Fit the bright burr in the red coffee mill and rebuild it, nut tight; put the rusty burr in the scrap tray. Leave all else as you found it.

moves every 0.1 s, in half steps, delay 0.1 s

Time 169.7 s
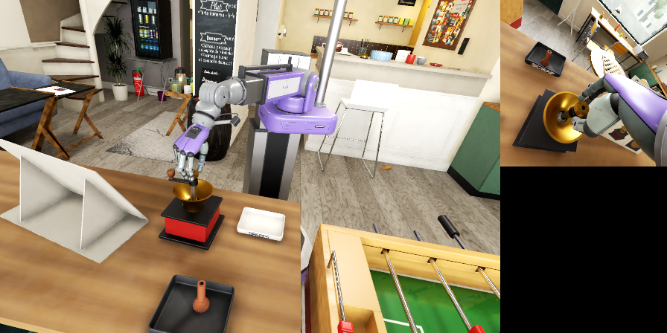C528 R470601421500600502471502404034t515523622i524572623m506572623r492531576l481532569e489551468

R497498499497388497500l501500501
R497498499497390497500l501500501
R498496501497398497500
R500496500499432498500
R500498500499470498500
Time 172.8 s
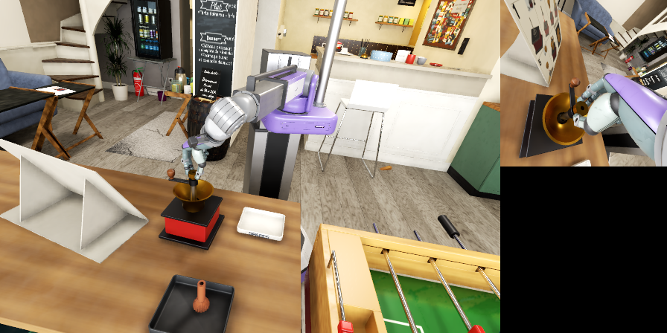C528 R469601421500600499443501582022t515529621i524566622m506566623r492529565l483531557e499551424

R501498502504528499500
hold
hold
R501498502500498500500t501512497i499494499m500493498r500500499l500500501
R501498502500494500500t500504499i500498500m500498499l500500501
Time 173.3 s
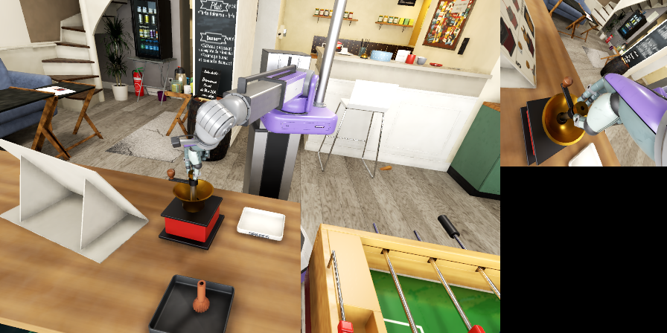C528 R469601421500600500453500588022t515529622i524566623m506566623r492528564l483531556e496551421

R501498502500482500500t500499500i500501500m500501500r499500500l501500500
R501498502500464500500r499500500l501500500
R501498502500434500500t500499500i500501500m500501500r500500499
R501498504498408501500i500501500m500501500r501500500
R501498504498392501500t499497500i500503500m500503500
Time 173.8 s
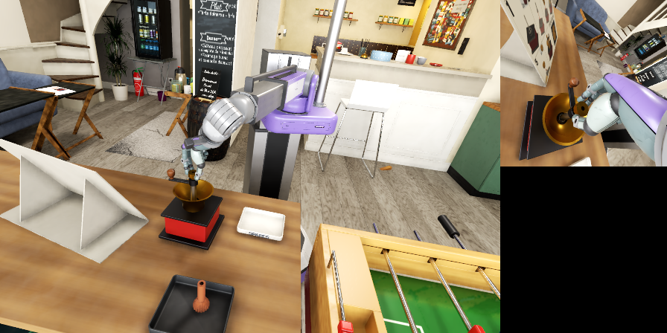C528 R469601421500600500426500567026t516527622i524567623m506568623r492528565l483531556e501551426

R501498504498390501500t499496500i500504500m500504500
R501498502498390501500t499497500
R501498502498390501500m500502500r499501504l499500502
R501498502498390501500t500499500m500501500r499501505l499500508
R499498503498390501500t500499500l499500507
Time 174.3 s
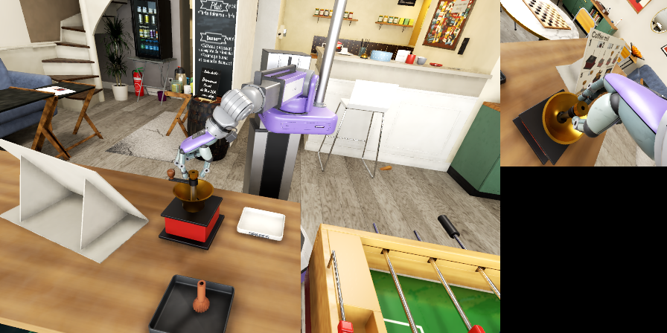C528 R470601421501600501405501469033t515523622i524571623m506572623r492529568l483531559e506551455

R499496503496390499500i500501500r499502508l500501510
R499496503496390499500
R499496503497390499500r500502506
R498496501497388499500
R498496501497388499500r500500501l500501502
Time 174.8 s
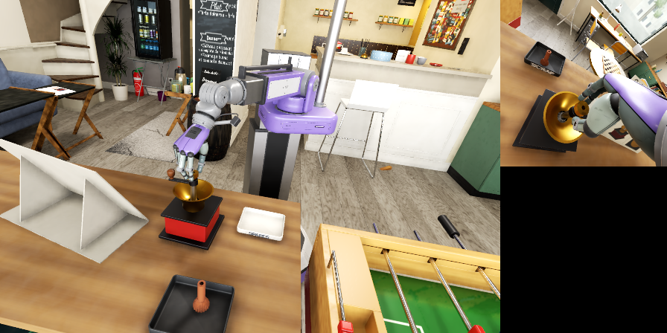C528 R470601421500600502462502407035t515523622i524572623m506572623r491531577l482531568e493551468

R498496501497390497500l500501502
R500498500497390497500l500501502
R497498499497396497500
R497498499499430496500
R500496500
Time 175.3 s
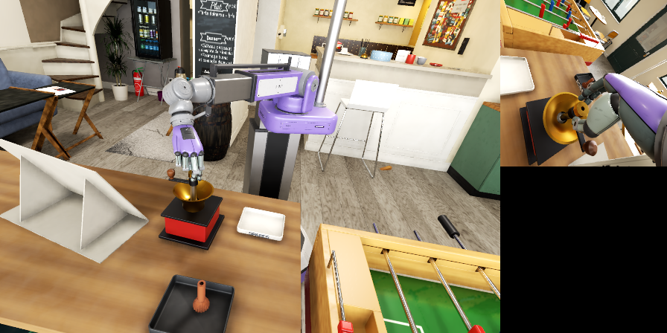C528 R469601421499600500554500416035t515523622i524572623m506572623r491531578l482532570e468551461

hold
R501498502500500500500
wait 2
Rt500503500i500498500m500496500
R503498501500502500500t500505500i500496500m500494500
R503498501500504500500
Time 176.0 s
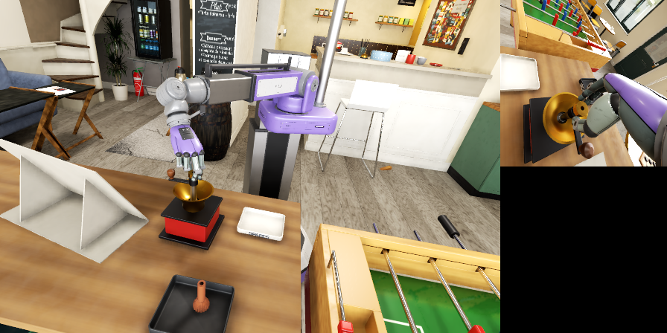C528 R469601421500600500556500417032t515524622i524571623m506570623r491531578l482532570e467551461

R502498499500506500500t500504500i500496500m500495500
R500498500500514500500t500504500i500496500
R501498502500528500500t500499500i500496500m500499499
R501500502500560500500t500504499i499500500m500497499
R501500502500590500500t501510497i499498499m500493497r500499496l501500498
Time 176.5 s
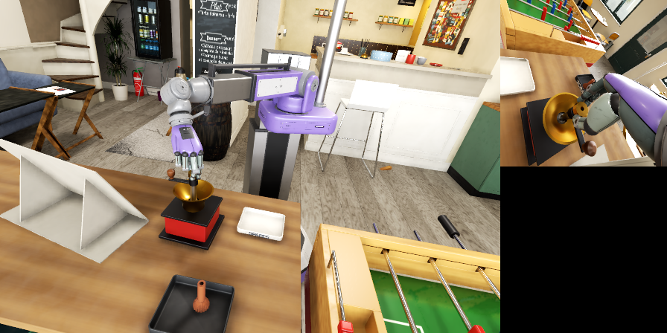C528 R469601421500600500535500406025t515527622i524566623m506567623r491531578l482532570e472551464

R501500502501608502500t502516495i499495499m500490497l501499496
R501498502501612502500t502516494i499493498m499490496r500499496
R503498501499612503500t501515495r500499496l501499496
R503498501499610503500m499489496r500499496l502500496
R503498501499610503500t501514496r500499496
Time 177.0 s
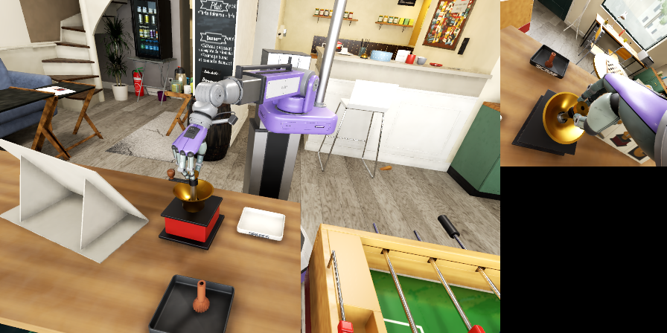C528 R469601421501600500452501412022t515529621i523566622m506566623r491530574l483531565e491551468

R501498502501610502500r500499496l501500496
R501498502501612502500
R500498500503612503500r500499496l500499496
R500498500503614501500r500499496l500500497
R501498502503612501500
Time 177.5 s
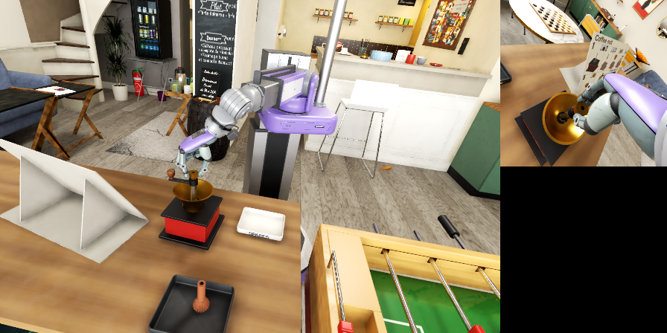C528 R469601421501600499400501499022t515529622i523566622m506566623r492528568l484531558e507551448

R501498502503612501500t501514495r500500496
R501498502503612501500
R501498502502610499500
R501498502504606499500
R501498502504568499500
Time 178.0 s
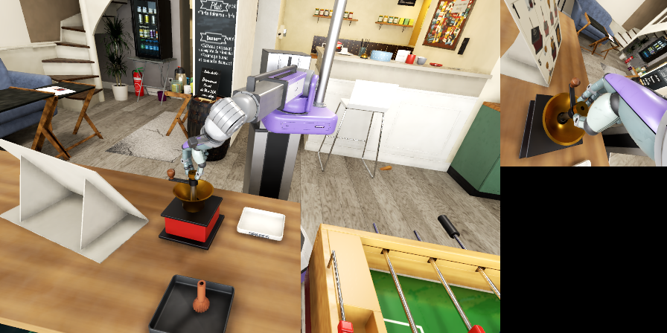C528 R469601421500600499435501576022t515529622i523566622m506566623r492528565l483531557e502551428

R501498502502530499500
hold
hold
R501498502502498499500t500511497i500495500m500493498
R501498502502494499500t500504499i500498500m500498499r500500499
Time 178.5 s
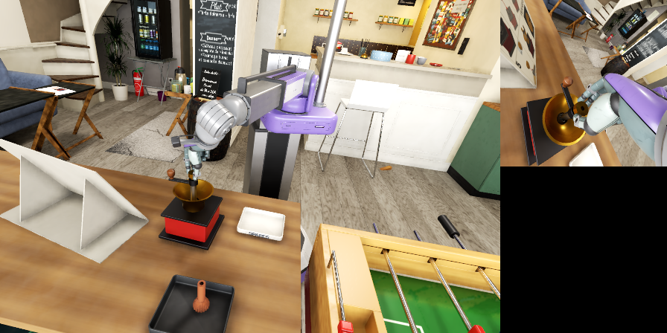C528 R469601421500600500453500588022t515529622i524566622m506566623r492528565l483531557e496551421

R501498502500482500500t500499500i500501500m500501500r500500501
R501498502500464500500r499500500
R501498502499434498500t500499500i500501500m500501500r500500499
R501498502499406498500i500501500m500501500r500500499
R501498504498392501500t499497500i500503500m500503500
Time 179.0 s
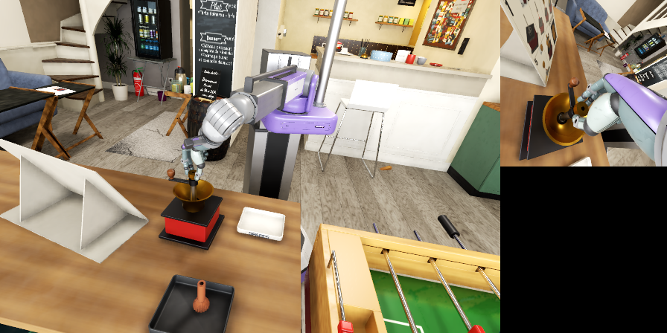C528 R469601421501600501420501560026t516526622i524567623m506568623r492528566l483531557e503551430

R501498504499390503500t499497500i500503500m500503500
R501498502498390501500
R501498502498388501500t500498500i500503500m500503500r500501504l500500506
R501496502496388501500r500501506l499500505
R501496502496390501500i500501500r500501504l499501509
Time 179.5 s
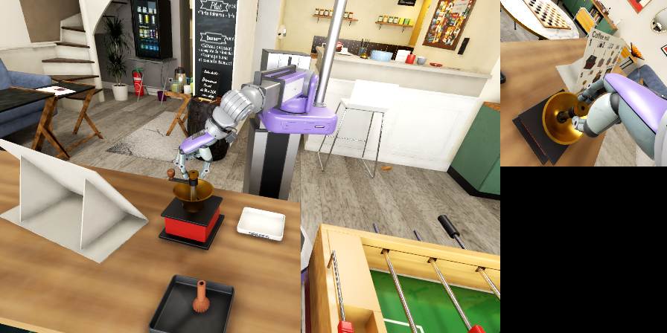C528 R469601421500600501405501468034t515523622i524572623m506572623r492529570l483531561e506552455

R499496503497390499500r500501503l499501506
R499498503497390499500r500501503l500501505
R499498503496390499500i500501500r499501503
R498496501496390499500r499501503l500501502
R498496501497390499500r500501503l500501502
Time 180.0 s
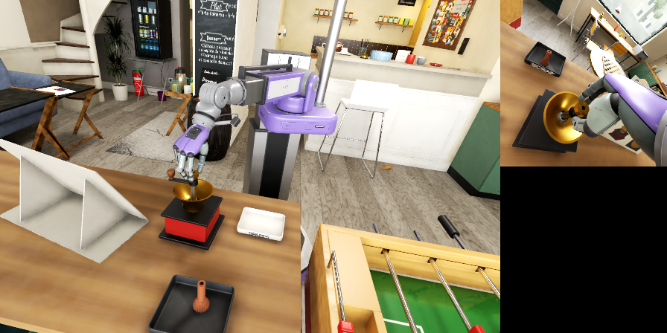C528 R470601421499600501471501404035t515523622i524572623m506573623r491531575l482532567e489552469

R498496501499388496500l500501502
R498498501499390496500
R497498499497398497500r500500501l500500502
R500498500497434497500
R500496500499470498500
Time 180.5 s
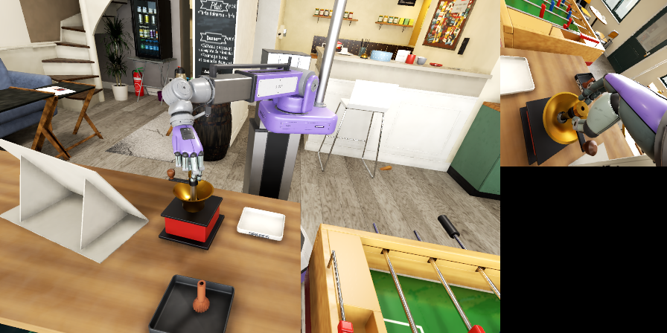C528 R469601421499600500551500414035t515523622i524573623m506573623r492531578l482533570e471551463

hold
hold
hold
R501500502500502500500t500503500i500499500m501496500
Rt500505500i500495500m501494500
R501498502500504500500i500492500m500494500
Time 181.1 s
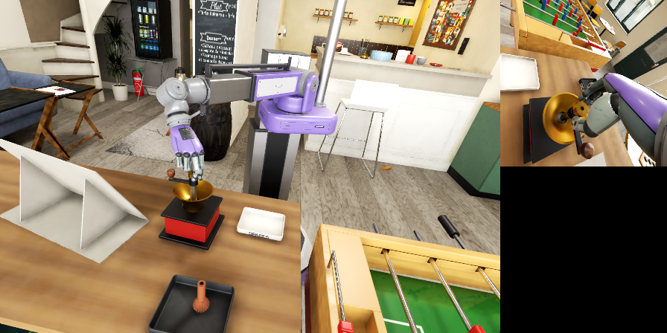C528 R469601421500600500556500417030t515525622i524571623m507569623r492531578l482533570e468551461

R500498500500506500500t500504500i500497500m500495500
R502498499500514500500t500504500i500497500m500499499
R503498501500530500500t500502499i499500500m500497499
R501500502500560500500t501508497i499496499m500494498r500500497l501499499
R501500502500590500500t502514495i499494499m499491497r500499496l501499496
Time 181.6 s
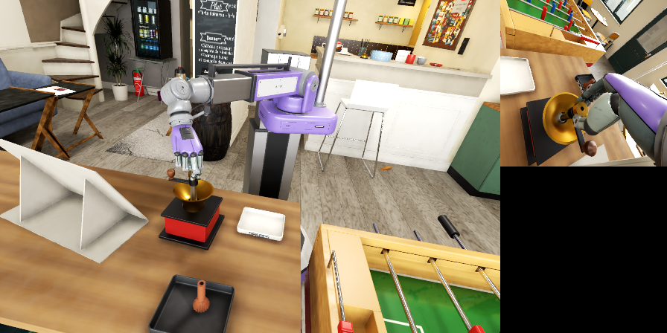C528 R469601421500600500542500409025t515527622i523567623m507567623r492531578l482533570e470551463

R501500502500608500500t502516495i499493499m499491497r500499496l502499496
R501498502501612502500i499493499m499491497r500499496l502500496
R503498501501612502500r500499496l502500496
R503498501499610503500i499492498r500499496l501499496
R503500501499612503500r500499496l501499496
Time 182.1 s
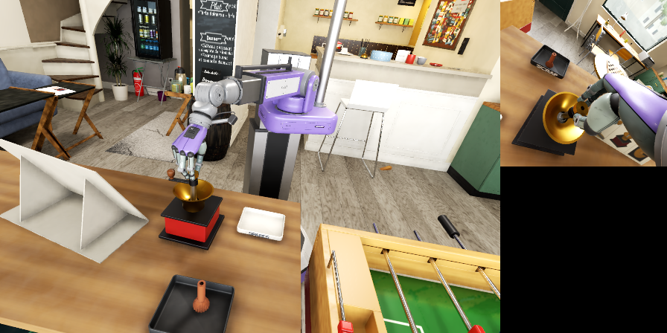C528 R469601421501600500444501417022t515529621i523566623m506566623r492530572l484531563e495551467

R500500500501612504500r500499496l500499496
R500498500503612501500r500499496
R500498500503612501500r500499496l500500498
R501498502503612501500r500500496l500501498
R501498502503614501500
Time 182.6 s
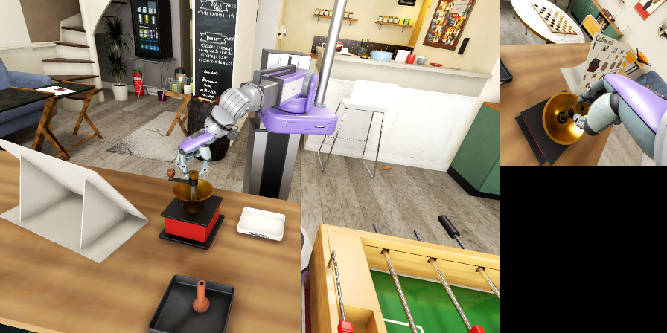C528 R469601421501600499400501500022t515529621i524566623m506566623r492528567l483530558e507551448

R501498502503612501500
R500498500503612501500r500500497
R500498500503614501500
R501498502504606499500
R501498502504570499500
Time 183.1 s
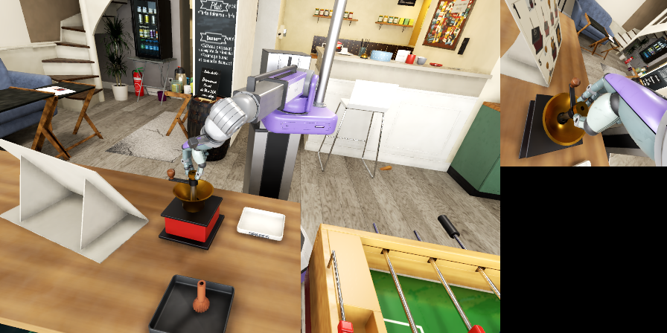C528 R469601421499600499443500582022t515529621i523566623m506566623r492528564l483531557e499551424

hold
hold
hold
hold
Rt501511497i499495499m500493498
R501498502500494500500t500504499i500498500m500498499r500500499
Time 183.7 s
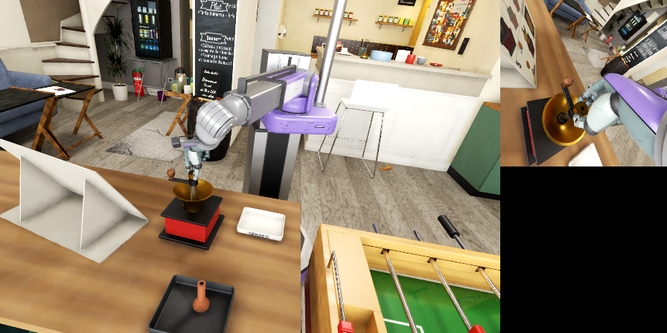C528 R469601421500600500453500588022t515529621i523566623m506566623r492528564l483531557e496552421

R501498502500482500500t500499500i500501500m500501500r500500501
R501498502500464500500r499500500
R501498502497434499500t500499500i500501500m500501500r500500499
R501498502497408499500i500501500m500501500r500500499
R501498504498394501500t499497500i500503500m500503500
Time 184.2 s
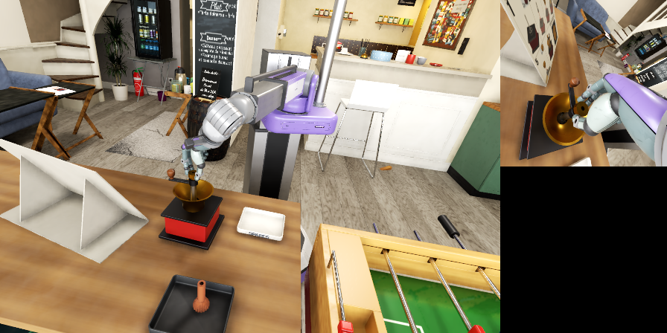C528 R469601421501600500420501560026t516527622i524568623m506568623r492528565l483531557e503551430

R501498504499390503500t499496500i500504500m500504500
R501498502499390503500
R501498502498388501500m500503500r500500503l500499505
R501498502498388501500i500501500r499502509l500499507
R499498503498390501500l500500506
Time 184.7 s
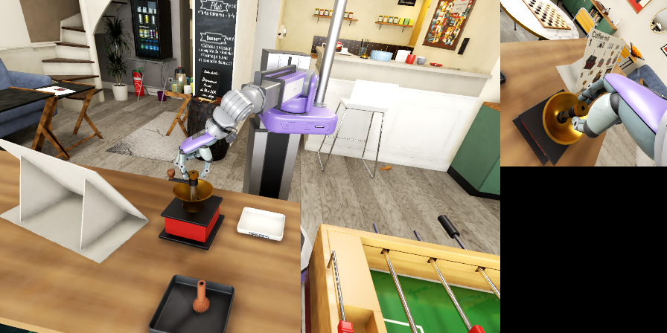C528 R469601421501600501405501469034t515523622i524572623m506573623r492529569l483530561e506552455

R499498503497390499500i500501500m501500500r499501505l500501504
R499498503497388499500r500501503l500501503
R499496503496388499500r500501503l500502507
R498496501496388499500r500501503
R498496501497390497500r500501503l500500504
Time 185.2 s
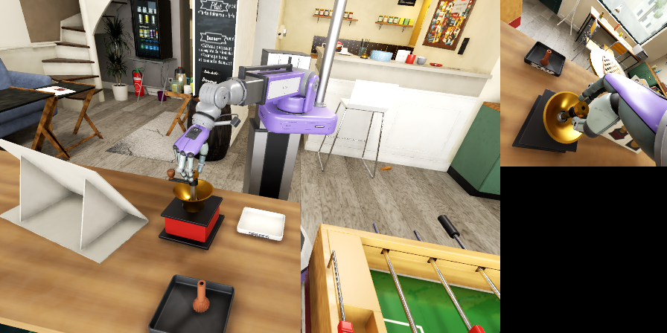C528 R470601421499600501472501404035t515523622i524572623m507573623r492531577l482532569e489552468

R498498501499390496500l500500502
R498498501499390496500
R498498501497394497500l500501501
R500496500497430497500
R500496500499472498500
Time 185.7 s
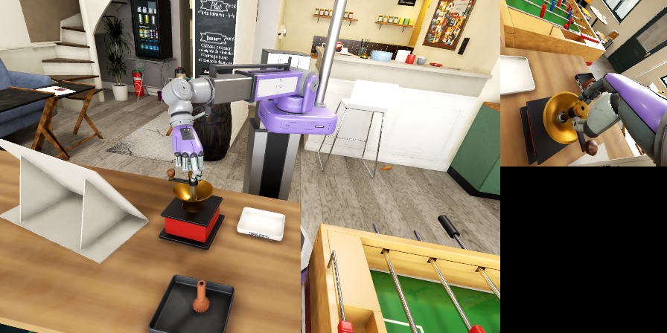C528 R469601421499600500551500414035t515523622i524573623m507573623r492532579l482532570e471552463

hold
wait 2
Rt500503500i500497500m500496500
R500500500500502500500t500505500i500496500m500494500
R502500499500504500500i500496500m500494500
R503498501500506500500t500504500i500496500m500495500
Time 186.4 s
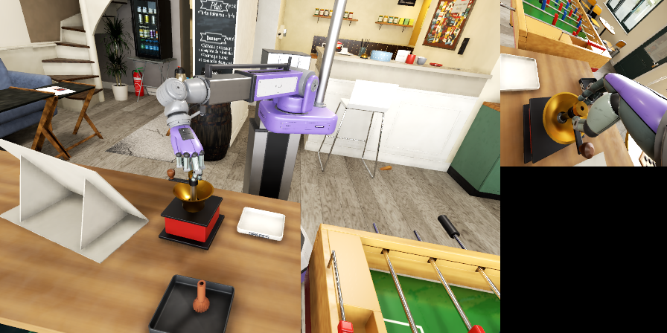C528 R469601421500600500555500417028t515526622i524569623m507568623r492532579l482532570e468552461

R503498501500514500500t500499500i500496500
R501498502500528500500t500503499i500499500m500497499
R501500502500560500500t501509497i499497499m499494497r500499496l501500498
R501500502500590500500t502516495i499495498m499492496l501499496
R501498502500608500500t502516495i499493498m499491496r500499496
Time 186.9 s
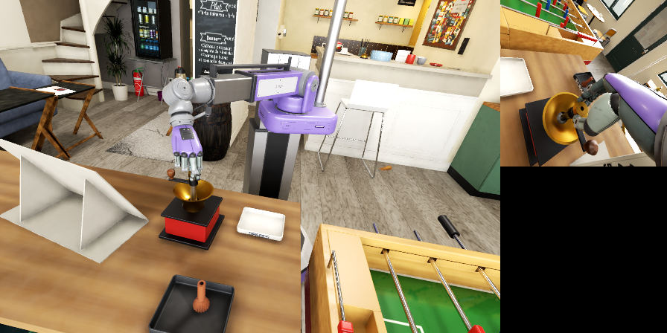C528 R469601421500600501527500404023t515528621i523566623m506566623r492531577l482532569e476552466

R501498502501612502500m500491497r500499496l502499496
R503498501499612503500r500499496l502500496
R503498501499612503500t501514496r500499496l501500496
R503498501499612503500r500499496l501499496
R500498500501612502500m499490496r500499496l500499496
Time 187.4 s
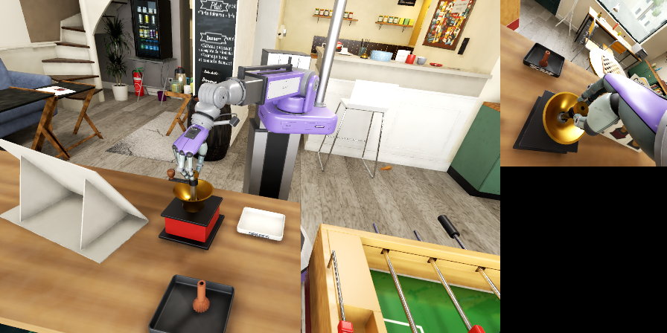C528 R469601421501600500444501417022t515529621i524566622m506566623r492530572l484531563e495552467

R500498500501612504500t502513496r500499496l500500496
R500498500503614503500r500499496
R501498502503610501500m500490497r500500496
R501498502503612501500
R500498500503614501500r500500497l500500499
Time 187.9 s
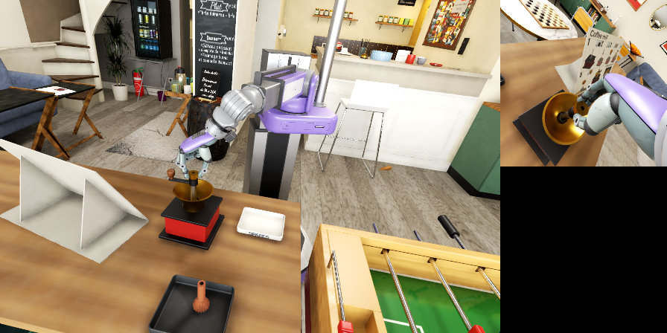C528 R469601421501600499400501509022t515529621i524566622m506566623r492529566l483531558e507552443

R500498500503612501500
R500498500502612499500
R501498502502604499500
R501498502502568499500
R501498502504528499500
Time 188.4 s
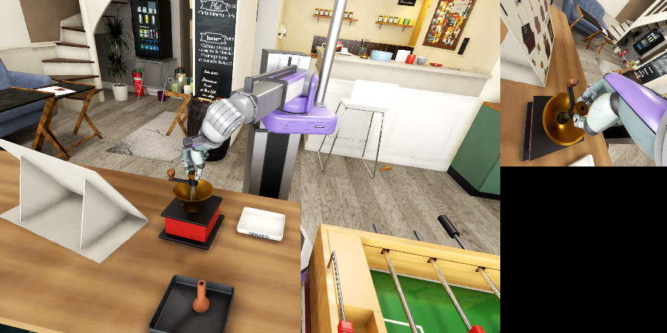C528 R469601421500600499442501582022t515529621i524566622m506566623r492528565l483531556e499552424

hold
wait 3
Rt500514495r500500498
R501496502
hold
hold
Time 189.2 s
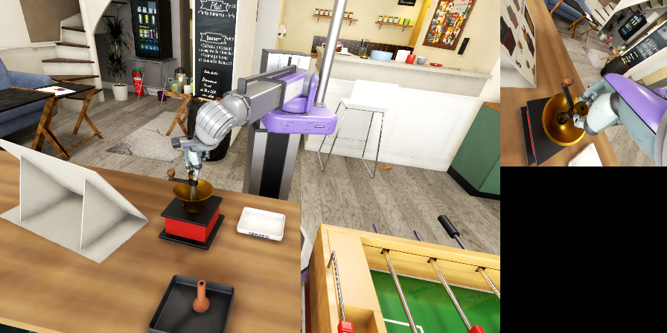C528 R469601421500600501453500588022t515529621i524566622m506566623r492528564l483531556e496552421

Rt500510497i499495499m500493497
R501496504498494501500t500504499i500498500m500498499r500500499
R501496504498482501500t500499500i500501500m500501500r500500501
R501498502500464500500r500500501
R501498502500434500500t499500500i500501500m500501500r500500499
R501498502500408500500t499500500i500501500m500501500r500500499
R501498504498394501500t499497500i500503500m500503500
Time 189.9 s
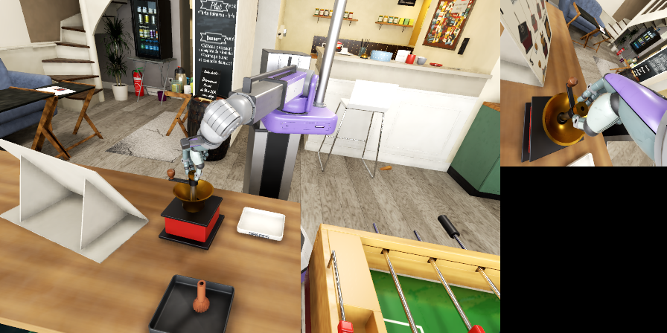C528 R469601421501600500426500567026t516526622i524567622m506567623r492528564l483531556e503552430

R501498504498388501500t499497499i500503500m500504500
R501498504498388501500m500503500
R501498502498390501500t500498500i500503500m500503500r500500504l500500506
R501498502498390501500r499502509l500500505
R499498503498390501500l500501509
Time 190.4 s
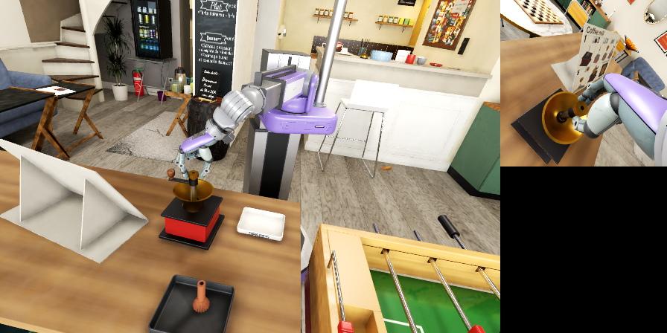C528 R469601421501600501403501478034t515523621i524571622m506572623r493528567l483531559e505552455

R499498503496390499500r499501504l500500504
R499496503496390499500r500500504l499502505
R499496503496390499500r500501503l499502504
R498496501497390499500r500501503
R498498501497388499500r500501502l500500504
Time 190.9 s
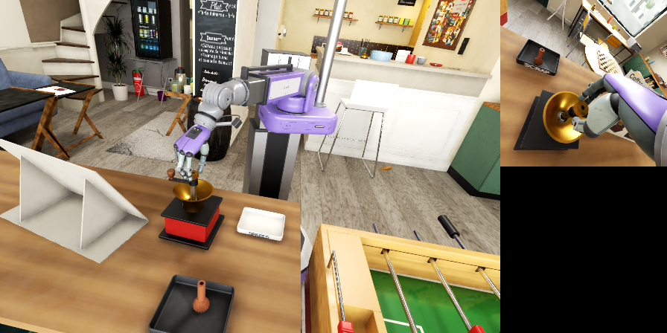C528 R470601421500600501462501408035t515523622i524572622m506573623r492530576l482533567e489552469

R498498501497388499500
R500498500497390497500r500500501l500500501
R499498498499398496500l500500501
R497498499499432496500
R500498500
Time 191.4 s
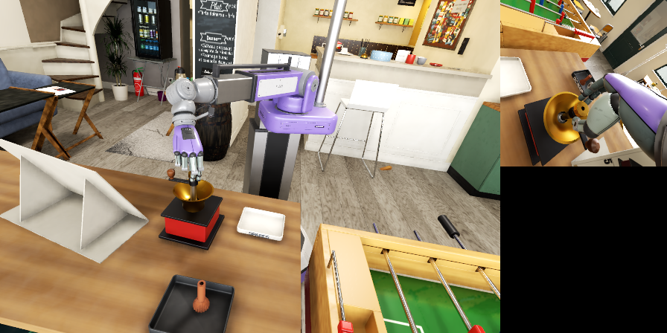C528 R469601421499600500551500414035t515523622i524572622m506573623r492531578l481532570e468552461

hold
hold
hold
Rt500503501i500499501m500496500
Rt500504501i500496501m500494500
R500498500500502500500t500504500i500494500m500494499
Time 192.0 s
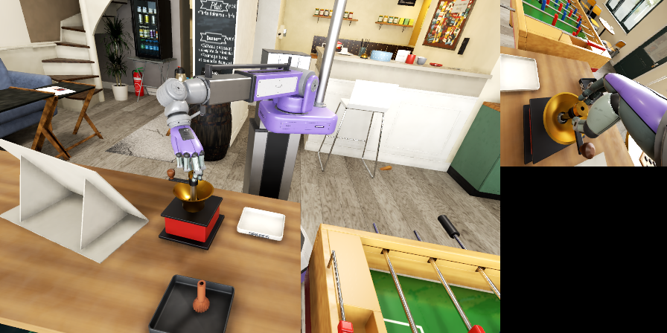C528 R469601421500600500556500417032t515524622i524572623m506571623r492531578l481532570e467552461

R500498500500506500500t500505500i500494500m500495500
R501498502500516500500t500502499m500498499l501500500
R501498502500530500500t500507498i499496499m500496499r500500498l501500499
R501500502501560502500t501513496i499493498m500493497r500499496l501499496
R501500502501590502500t502516495i499491498m500491497l502499496
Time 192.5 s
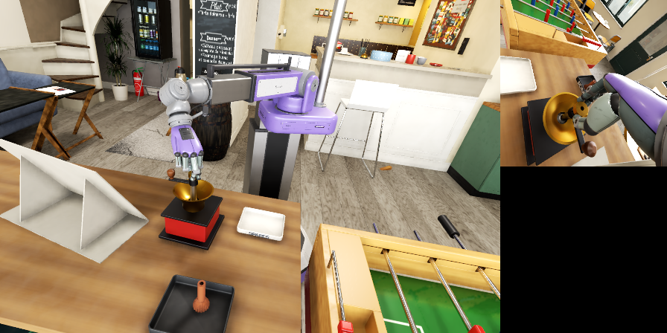C528 R469601421501600500546500411024t515528622i524566623m506567623r492531578l482532570e470552463

R501498502501606502500i499492498r500499496l502499496
R501498502500610500500i499492498m499490497r500499496l502500496
R501498502499610503500i498491498r500499496l501499496
R501498502499612503500r500499496l501499496
R501498502501610502500r500499496l500499496
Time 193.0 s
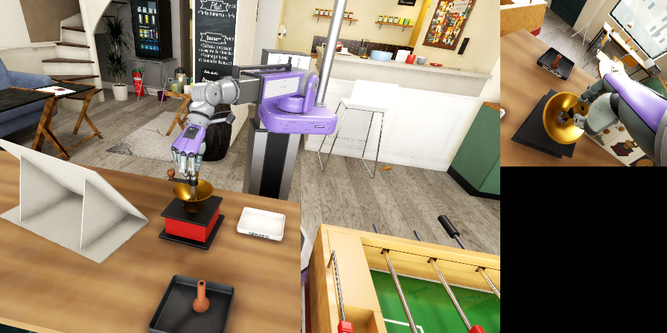C528 R469601421501600500452501412022t515529622i524565623m506566623r492529572l484531563e495552467

R501498502501612502500r500499496
R501498502501612504500r500499496l500500498
R501498502503614503500r500499496l501501498
R501498502503612501500
R501498502503612501500
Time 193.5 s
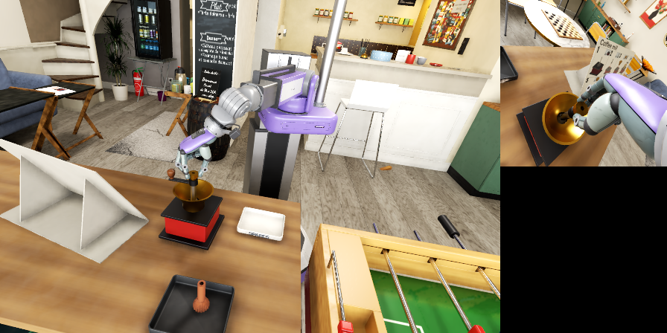C528 R469601421501600499400501490022t516529622i524565623m506566623r492528567l484530558e507552448

R501498502503612501500
R501498502502612499500
R501498502502612499500r500501498
R501498502504604499500
R501498502504566499500
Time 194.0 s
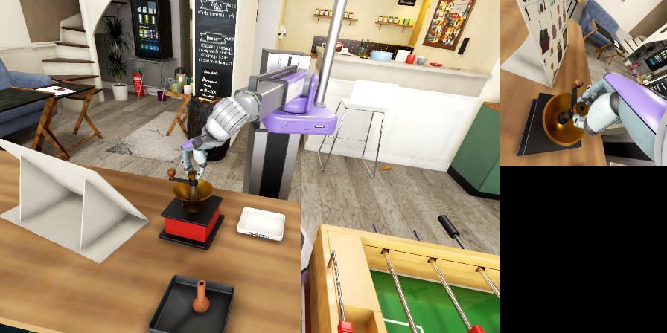C528 R469601421499600499436501577022t516529622i523565623m506565623r492528566l484531557e499552424

R501498502504530499500
hold
hold
R501498502499498498500t500512497i499494499m500493498
R501498502499494498500t500504499i500498500m500498499r500500499
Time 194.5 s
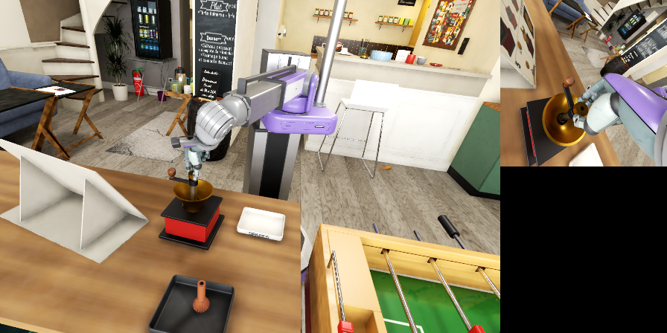C528 R469601421500600500453499588022t515529622i523565623m506565623r492528565l484531557e496552421

R501498502500480500500t500499500i500501500m500501500r500499500
R501498502500464500500r499500500
R501498502500434500500t500499500i500501500m500501500r500500499
R501498502498408501500i500501500m500501500r500500499
R503498503498394501500t499497500i500503500m500503500
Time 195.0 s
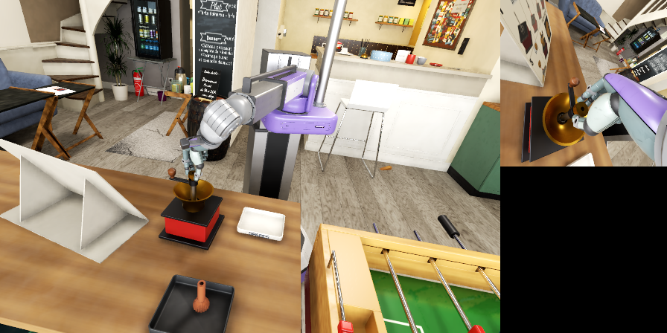C528 R469601421501600500426500567026t516526622i524567623m506567623r492528566l484531557e503552430

R501498504498390501500t499495500i500505500m500505500r500500503l500500502
R501498502498390501500t499496500i500505500l499500505
R501498502498388501500t499498500i500503500r499502507l499501510
R501498502498388501500l499501507
R499498503498388501500l500500503
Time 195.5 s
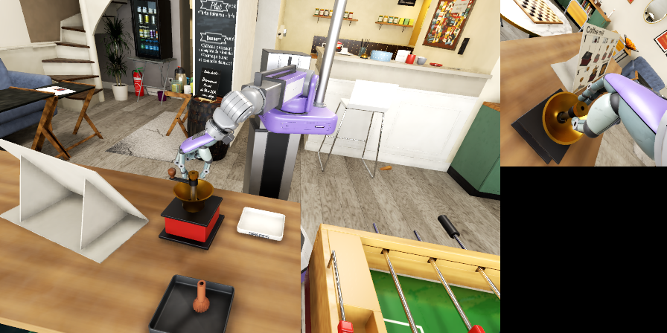C528 R469601421501600501402501478035t515522622i524572623m506572623r492529572l483531564e505552455

R499498503496390499500r500501503l500500502
R499496503496390499500r500501503l500501502
R499496503497390499500r500501503l500501502
R498496501497388499500r499501502l500501504
R498498501497388499500
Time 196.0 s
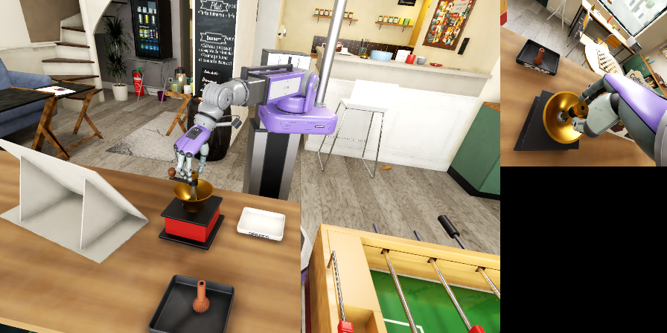C528 R470601421500600502453502412035t515522622i524572623m506572623r492531576l482532567e493552467

R498498501497390497500
R500498500497390497500l500500502
R498496501497396497500
R498496501499430496500
hold
